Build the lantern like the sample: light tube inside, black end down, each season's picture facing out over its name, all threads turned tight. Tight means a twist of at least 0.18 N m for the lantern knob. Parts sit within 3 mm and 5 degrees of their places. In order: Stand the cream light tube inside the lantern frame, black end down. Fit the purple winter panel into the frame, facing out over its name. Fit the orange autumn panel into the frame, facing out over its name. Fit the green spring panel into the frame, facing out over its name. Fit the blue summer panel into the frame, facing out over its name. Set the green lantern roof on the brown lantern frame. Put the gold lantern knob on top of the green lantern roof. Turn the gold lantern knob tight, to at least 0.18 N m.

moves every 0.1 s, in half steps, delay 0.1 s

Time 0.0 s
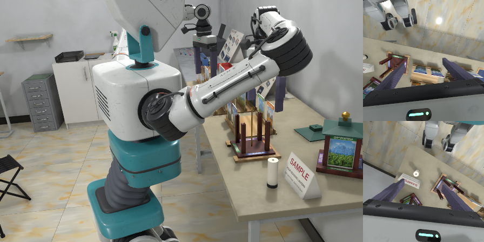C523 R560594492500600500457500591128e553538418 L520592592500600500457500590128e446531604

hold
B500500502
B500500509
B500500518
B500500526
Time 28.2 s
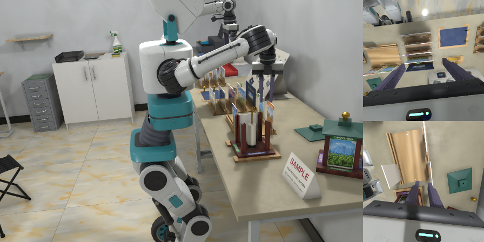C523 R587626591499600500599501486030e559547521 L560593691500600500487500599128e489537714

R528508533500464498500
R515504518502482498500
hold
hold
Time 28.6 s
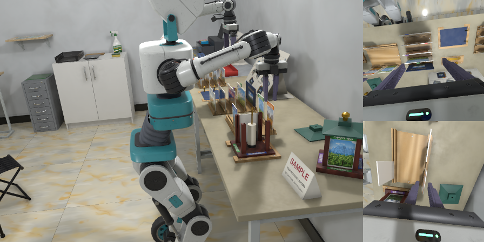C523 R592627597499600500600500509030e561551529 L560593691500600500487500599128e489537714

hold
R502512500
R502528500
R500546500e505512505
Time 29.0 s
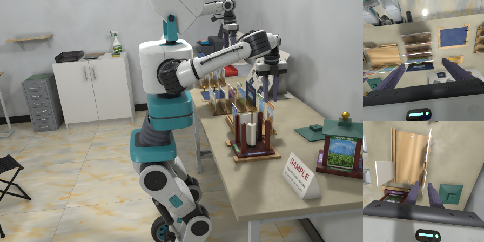C523 R592629597500600500600500509030e561552529 L560593691500600500487500599128e489537714

R498554500
R498548500
R500534498
R502516500
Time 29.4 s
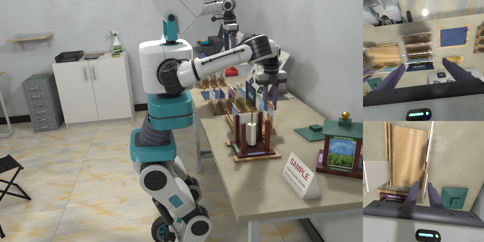C523 R592639597500600500600500509030e562555530 L560593691500600500487500599128e489537714

hold
R500500500
R500500500500500500470
hold
hold
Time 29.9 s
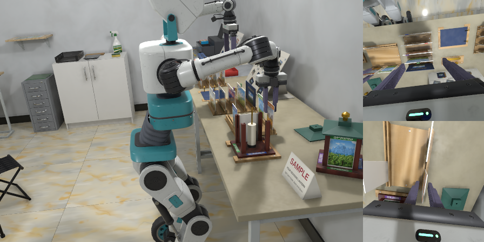C523 R592641597500600500600500509030e563557530 L560593691500600500487500599128e489537714

hold
hold
hold
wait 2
R500476500
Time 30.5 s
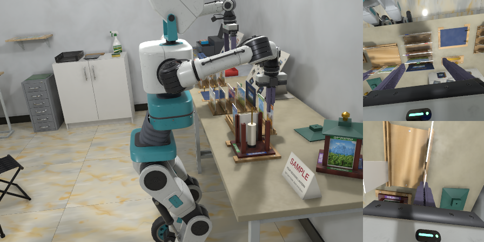C523 R592641597500600500600500509002e563557530 L560593691500600500487500599128e489537714

R500452498500502500500
R499436496500520500500
R497434493498540500500
R493442486498556500500
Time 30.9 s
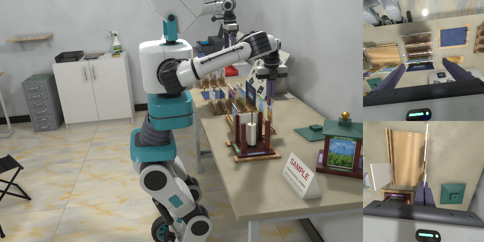C523 R592630596500600500600500498002e561552529 L560593691500600500487500599128e489537714

R491452477500564500500
R490458471500568500500
R487462468500568502500e481466473
R487462466500568502500e477462472
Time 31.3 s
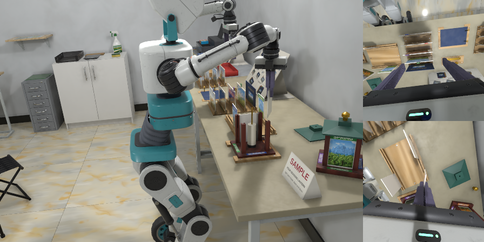C523 R590620591501600500587500451002e558545525 L560593691500600500487500599128e489537714

R487462466500568500500
R485462466500568500500
R485462464500568500500
R485464464500568502500
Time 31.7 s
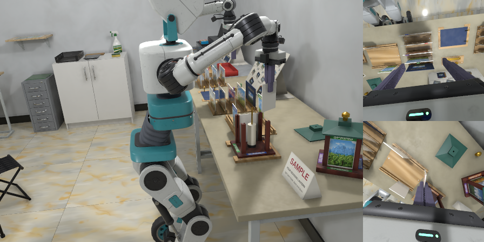C523 R587611584501600501552500414002e553537518 L560593691500600500487500599128e489537714

R485466464500568502500
R486468462498568500500
R484472460498568500500e467468474
R482478459500568502500e465470474
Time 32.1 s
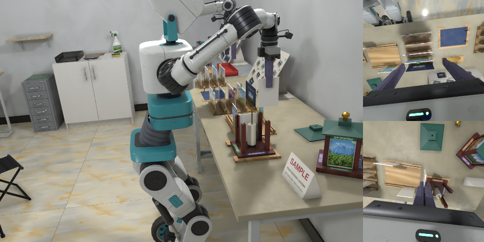C523 R584604576501600500502500400002e548531511 L560593691500600500487500599128e489537714

R483482457500568502500
R481486455500568500500
R480490453498568500500
R480494451498568502500e472494461
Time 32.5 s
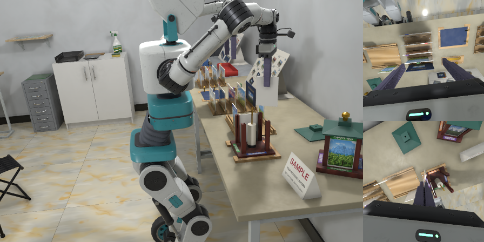C523 R580600566501600500452501412002e540525504 L560593691500600500487500599128e489537714

R480496451500568502500e479506454
R482498453500568500500e484516451
R481500455498568500500e488522452
R484506460498568502500e488522461
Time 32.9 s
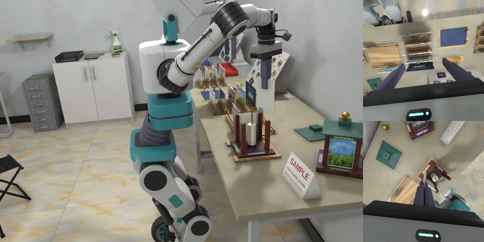C523 R576600555501600500415501448002e535526494 L560592691500600500487500599128e489537714

R487512466500566502500
R492518480500550502500
R495518493500530500500
R500512498500514500500
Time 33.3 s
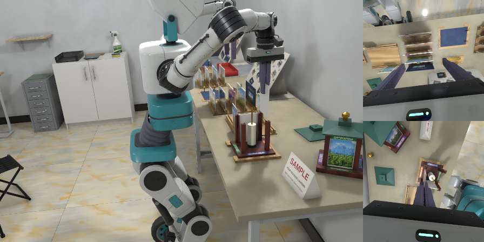C523 R574603549500600500401500488002e532529487 L560592691500600500487500599128e490537714

R500504500
hold
hold
R500506500
R500512500
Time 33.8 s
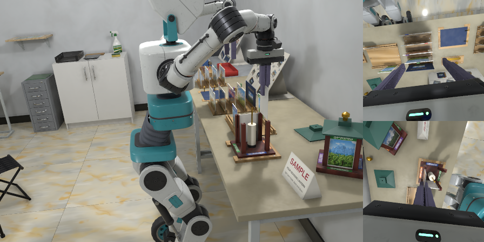C523 R574604549500600500400500491002e532529487 L560593691500600500487500599128e489537714

R500518500
R500526500
R500550500
R500574500
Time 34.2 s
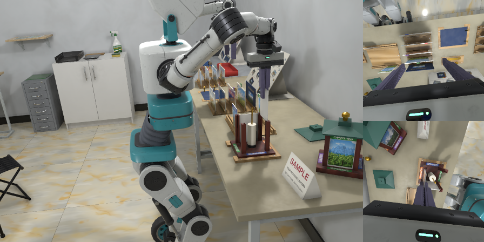C523 R574608549500600500400500491002e533530487 L560593691500600500487500599128e489537714

R500584500e530538494
R500584500e530542494
R500582500e528540496
R500574500e526544493
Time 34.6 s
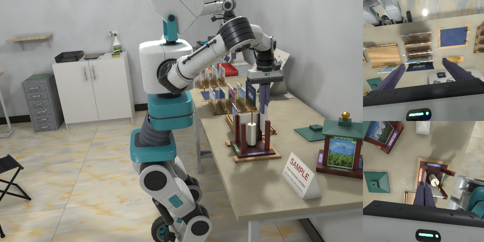C523 R574625549500600500400500491002e539537486 L560593691500600500487500599128e489537714

R500550500e518534494
R500528500e509518498
R500510500
hold
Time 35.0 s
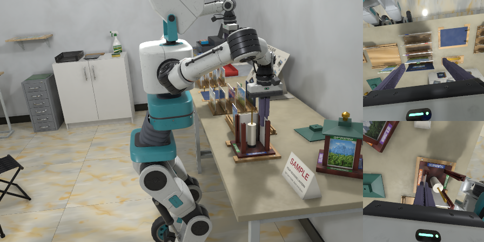C523 R574637549500600500400500491002e543544486 L560593691500600500487500599128e489537714

hold
R500502500500500500516
hold
hold
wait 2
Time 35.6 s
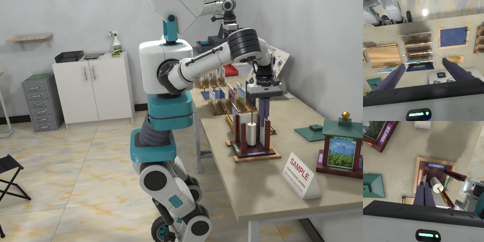C523 R574637549500600500400500491010e543544486 L560593691500600500487500599128e489537714

hold
hold
hold
R500472500
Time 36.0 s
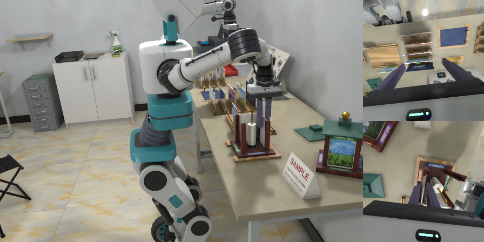C523 R574638549500600500400500491018e543544486 L560593691500600500487500599128e489537714

R500444500500496500512
R500428502500476500500
R501430506500454500500
R507452526500438500500
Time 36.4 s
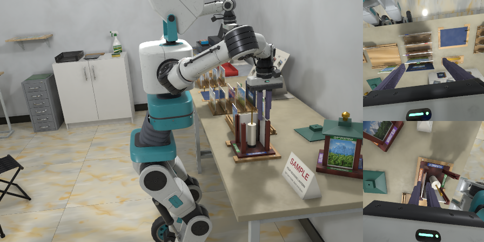C523 R574627549500600500401500483018e540542485 L560592691500600500487500599128e489537714

R512480548498430500500
R513498560498428502500
R514504567500426500500e537500555
R514506569502426500500
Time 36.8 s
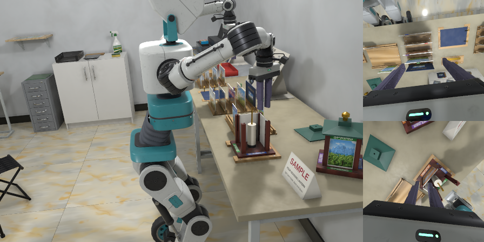C523 R576621558500600499422499438030e545541492 L560593691500600500487500599128e489537714

R514506569502428500500
R516508567500428500500
R516508567500428498500
R515506569502428498500
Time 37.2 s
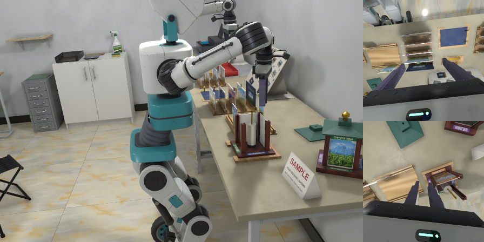C523 R579622573500600499467499406030e553542505 L560593691500600500487500599128e489537714

R515504569502426500500
R514506567502426500500
R514506567502428500500e517514561
R515506569502428498500
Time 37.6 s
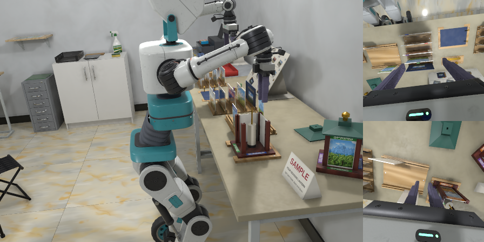C523 R582624588499600499522499402030e558547518 L560593691500600500487500599128e489537714

R515506569500426498500
R516506567500426498500
R516506567502428500500
R514506569502428500500
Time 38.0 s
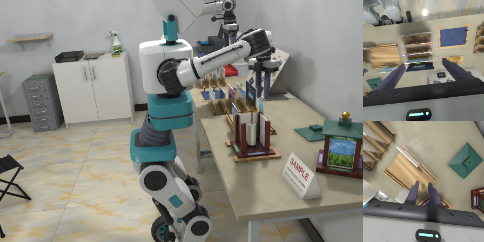C523 R585625603500600499570499429030e561551533 L560593691500600500487500599128e489537714

R514506569502426498500
R514506569500426498500
R514508565500430498500
R513506554502442498500
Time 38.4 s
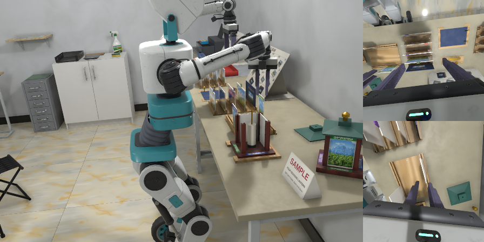C523 R588626618499600499597500477030e560557549 L560593691500600500487500599128e489537714

R508504537502458498500
R506502520500478498500
hold
hold
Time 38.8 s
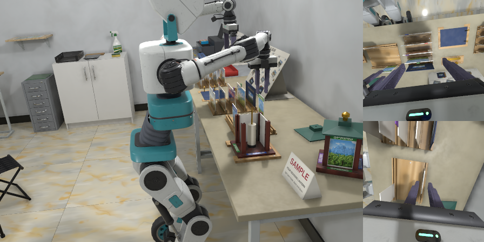C523 R589627627500600500600500509030e558560559 L560593691500600500487500599128e489537714

hold
R500512500
R500526500
R502544500
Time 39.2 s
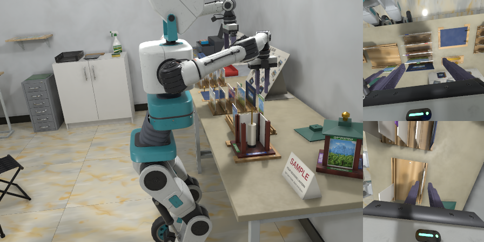C523 R590628627500600500600500509030e558561559 L560592691500600500487500599128e489537714

R502554498
R500548500
R500532500
R500518502
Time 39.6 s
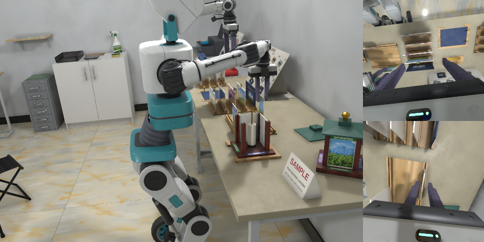C523 R590638627500600500600500509030e559566559 L560593691500600500487500599128e489537714

R500506500
hold
R500498500500500500470
hold
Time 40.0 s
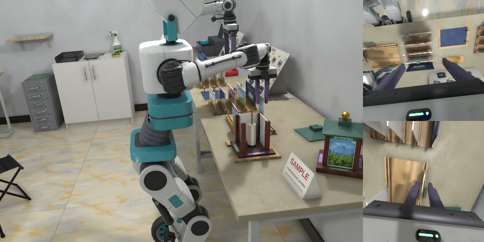C523 R590641627500600500600500509030e559567559 L560593691500600500487500599128e489537714

hold
hold
hold
hold
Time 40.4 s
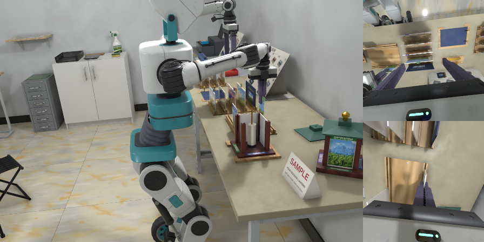C523 R590640627500600500600500509002e559567559 L560593691500600500487500599128e489537714

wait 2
R500476500
R498448498
R491420484
R483404466
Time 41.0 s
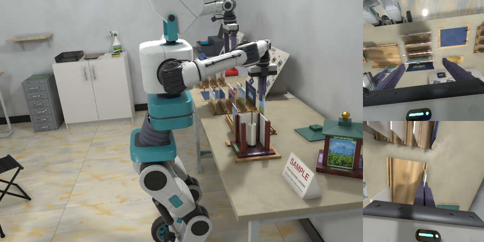C523 R590635627500600500600500509002e559564558 L560593691500600500487500599128e489537714

R470408440
R458424419e505442405
R453438406
R450446403
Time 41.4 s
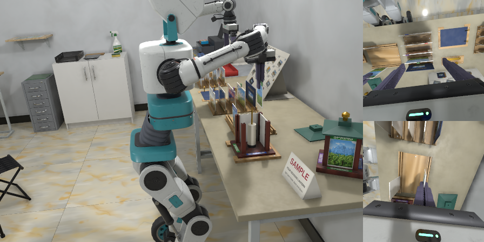C523 R584616615501600500600498509002e560551543 L560593691500600500487500599128e489537714

R448450400
R448452400
R448452400
R449452399
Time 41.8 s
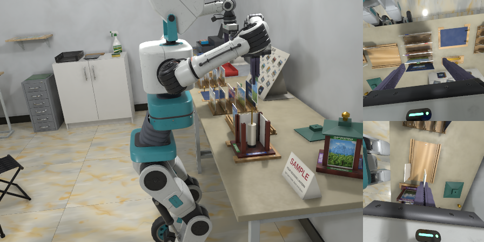C523 R573605593501600501600498509002e558544520 L560593691500600500487500599128e489537714

R449452399e459482407
R448454400
R446466400
R449484399
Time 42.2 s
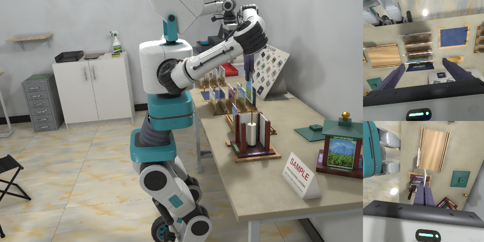C523 R562594572501600501600499509002e549541498 L560593691500600500487500599128e489537714

R450518401
R454548412
R470556442
R486546472e480522471
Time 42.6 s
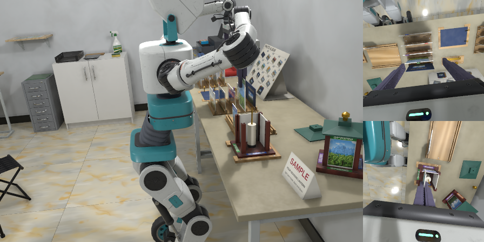C523 R551597551501600501600499509002e538548478 L560593691500600500487500599128e489537714

R496526491
R498508498
hold
hold
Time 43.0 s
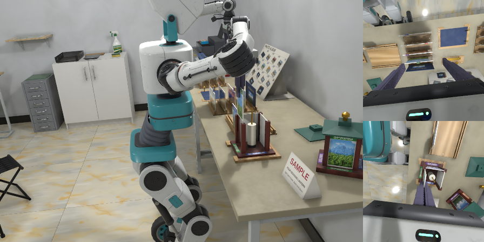C523 R549603547500600500600500509002e536551475 L560593691500600500487500599128e489537714

R500506500
R500514500
R500520500
R500528500
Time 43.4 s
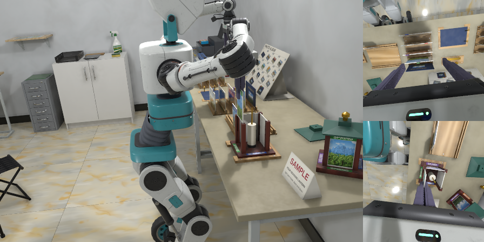C523 R549606547500600500600500509002e536552474 L560593691500600500487500599128e489537714

R500550500
R500572500
R500584500
R500584500
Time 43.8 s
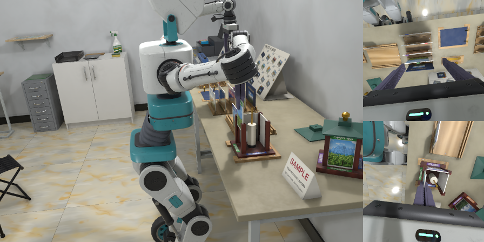C523 R550618547500600500600500509002e537556473 L560593691500600500487500599128e489537714

R500578500e506526499
R500572500e505524497
R500550500e503518497
R500528500
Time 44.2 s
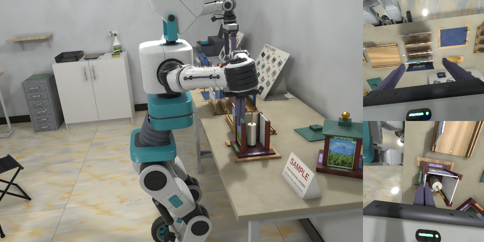C523 R549635547500600500600500509002e539563473 L560592691500600500487500599128e489537714

R500510500
hold
hold
R500500500500500500516
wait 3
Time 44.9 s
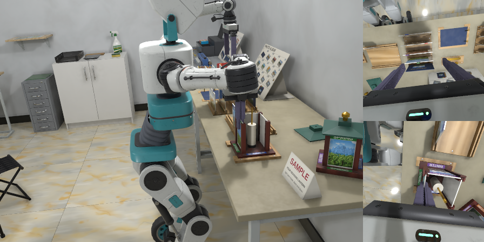C523 R550637547500600500600500509002e539565473 L560593691500600500487500599128e489537714

hold
hold
hold
hold
